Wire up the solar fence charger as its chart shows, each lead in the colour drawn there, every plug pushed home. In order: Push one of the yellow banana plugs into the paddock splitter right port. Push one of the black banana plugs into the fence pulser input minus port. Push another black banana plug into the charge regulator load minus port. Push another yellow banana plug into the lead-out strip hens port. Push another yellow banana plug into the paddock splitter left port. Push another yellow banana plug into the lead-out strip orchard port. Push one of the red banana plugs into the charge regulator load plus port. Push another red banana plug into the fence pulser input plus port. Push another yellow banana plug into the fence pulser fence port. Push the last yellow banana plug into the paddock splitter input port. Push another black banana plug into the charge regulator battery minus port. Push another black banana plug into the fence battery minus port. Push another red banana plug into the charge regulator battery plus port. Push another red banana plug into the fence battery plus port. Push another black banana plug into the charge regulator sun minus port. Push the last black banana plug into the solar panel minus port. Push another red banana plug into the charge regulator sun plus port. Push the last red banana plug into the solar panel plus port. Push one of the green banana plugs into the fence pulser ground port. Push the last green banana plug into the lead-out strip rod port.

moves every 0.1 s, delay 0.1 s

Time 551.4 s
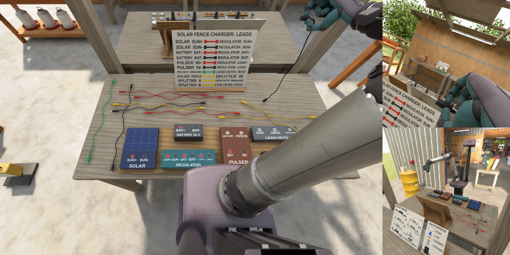C562 R588572387458576549487442580000t518536605i518557608m507545563r490543556l478542551e558528280 E500562

R499502498499500500500
hold
hold
R500499499
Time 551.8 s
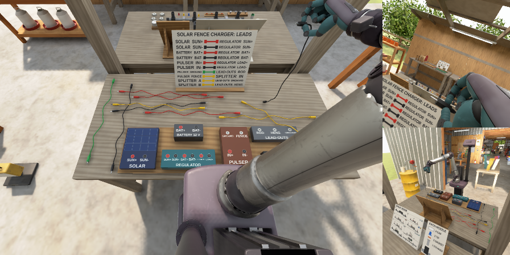C562 R588574387457577548487442581000t518536605i518557608m507545563r490543556l478542551e558528280 E500562

R499502497500499499500
R497508493500498498500
R493518485499496496500
R488532474498493492500
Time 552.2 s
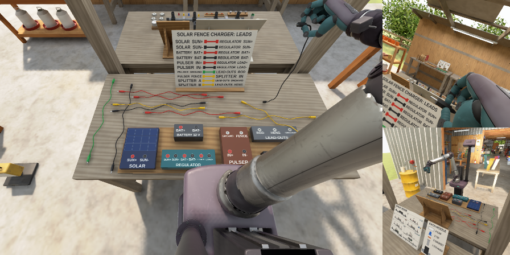C562 R588575385458577547485443581000t518536605i518557608m507545563r490543556l478542551e557528279 E500562

R484545465497490488500t502519490i506477478e494497491
R481553459497486483500e494497491
R479557457498482479500
R478556457500477474500
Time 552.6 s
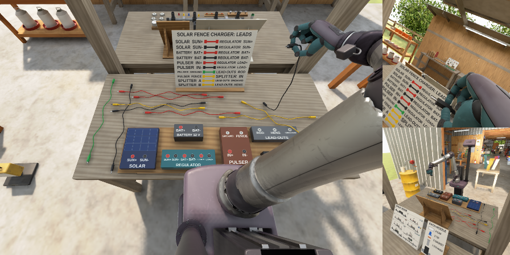C562 R583591374465585540467449579000t518536605i519557608m507545563r490543556l478542551e555527276 E500562

R478554458503474471500
R480551461507472471500
R482547463511472472500
R484545464514471473500
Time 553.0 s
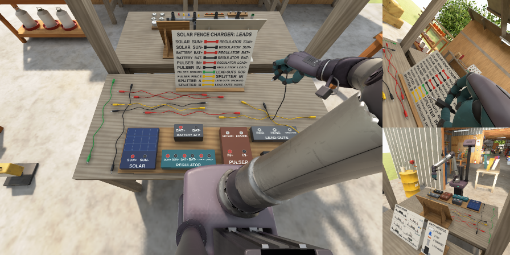C562 R576610360483591537431462562000t518536605i519557608m507545563r490543556l478542551e552526275 E500562

R485544465516471475500
R485543465518471478500
R486544465520471481500
R486544465521471484500
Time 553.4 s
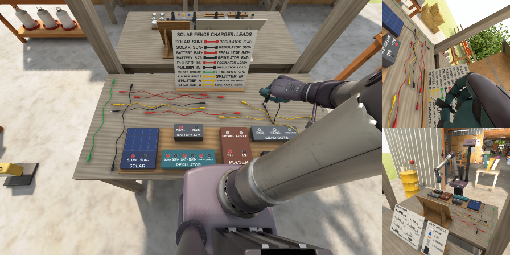C562 R571625349495586551407477529000t518536605i519557608m507545563r490543556l478542551e554526275 E500562

R486547464522472486500e534509503
R486550462522473489500
R486553460521474491500
R485557459520475493500
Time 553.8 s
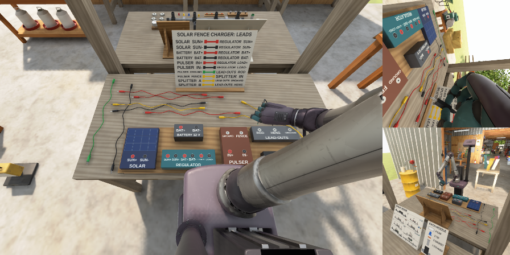C562 R566641337488572569401490493000t518536605i519557608m507545563r490543556l478542551e568531276 E500562

R485558462517479495500
R488554470512485497500e564540505
R491546480507490499500e553537504
R495534490
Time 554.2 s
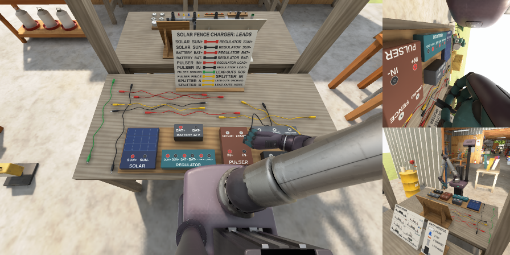C562 R561659326475559577405499470000t518536606i519557608m507545563r490543556l478542551e589543278 E500562

R498523496
R499512499
hold
hold
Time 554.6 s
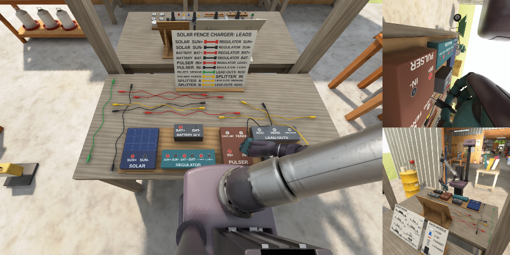C562 R560667324473557577406500467000t518535606i519557608m507545563r490543556l478542551e595549279 E500562

hold
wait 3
R500500500
Rt501519491i506478478
hold
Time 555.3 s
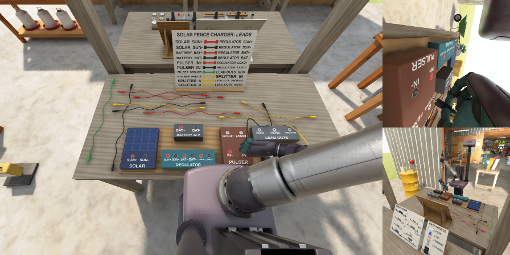C562 R560667325473558577406500467000t518535606i519557607m507545563r490543556l478542551e595548279 E500562

hold
R497506501
R495513502
R495517502
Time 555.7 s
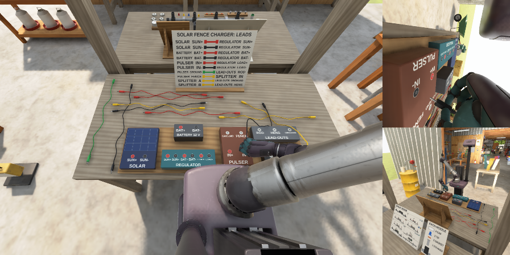C562 R559669325473558577406500467000t518535606i519557607m507545563r490543556l478542551e597550280 E500562

R496517501
R498514501
R499511500
R500507500
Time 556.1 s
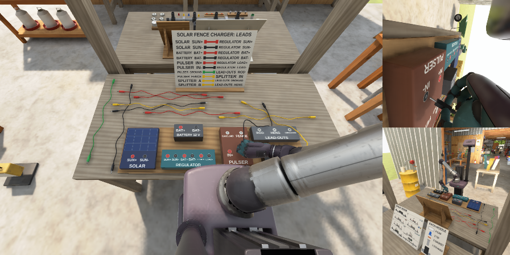C562 R558674325473558577406500467000t518535606i519557607m507545563r490543556l478542551e601555282 E500562

hold
hold
R500502499
hold
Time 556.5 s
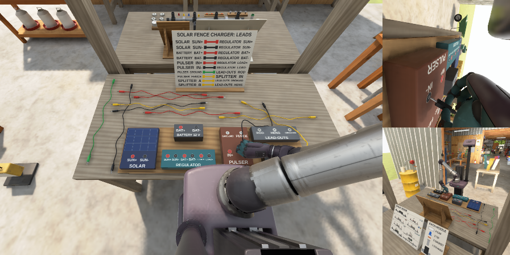C562 R558675326473558577406500467001t517535606i519557607m507545563r490543556l478542551e602556282 E500562

hold
hold
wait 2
R502501498
R504500496
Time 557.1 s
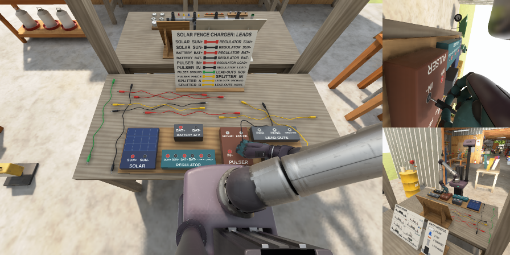C562 R558675326473558577406500467001t517535606i519557607m507545563r490543556l478542551e602556282 E500562

R505500495
R505500495
R505501496
R505501496
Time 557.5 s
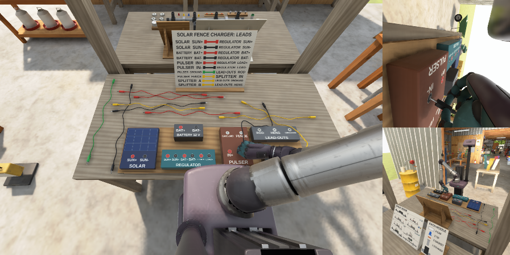C562 R560675324473558577406500467001t517535606i519557607m507545563r490543556l478542551e602556281 E500562

R504501495
R504501493
R503502492
R502502491
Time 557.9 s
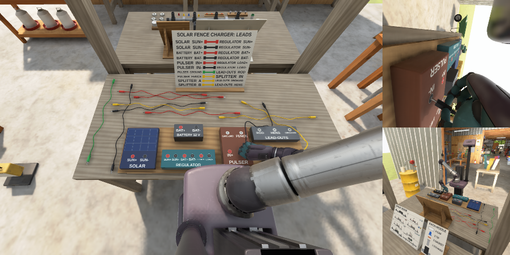C562 R561675323472558577406500467000t517535606i519557607m507545563r490543556l478542551e602556280 E500562

R502503491t503520489
R502503491
hold
R502503495500500499500
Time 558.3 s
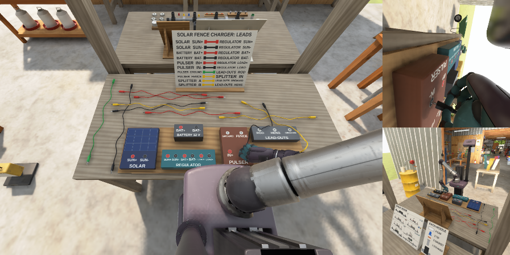C562 R561675320473557577406500467001t515535607i519556607m507545563r490543556l478542551e603556279 E500562

R501502497t505522487i505479480
hold
hold
hold
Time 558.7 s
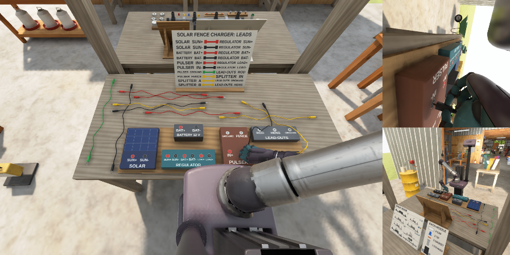C562 R561676320473557577406500467001t515534608i519556606m507545563r490543556l478542551e603556279 E500562

hold
R502501497
hold
R502502498t506522486i505479482
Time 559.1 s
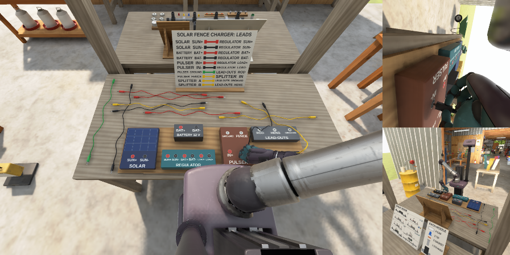C562 R561676320473557577406500467002t515534608i519556606m507545563r490543556l478542551e603556279 E500562

R501504500
R500506501
R500507501
R500508500
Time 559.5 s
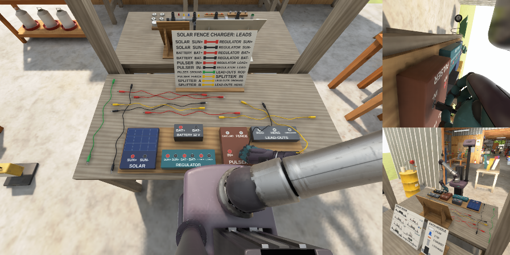C562 R561677320473557577406500467002t516534607i519556606m507545563r490543556l478542551e603557280 E500562

R500509500
R500508500
R500507501t506523485i505480483
Re505507497
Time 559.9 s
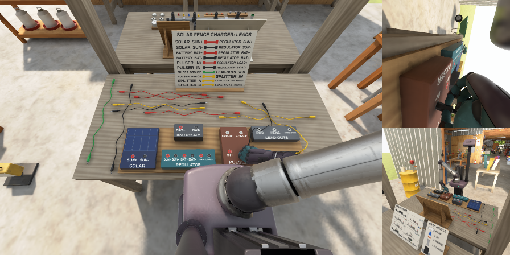C562 R561678320473557577406500467002t515534607i519556606m507545563r490543556l478542551e604559280 E500562

R501506501t505524483i504481487
hold
hold
hold
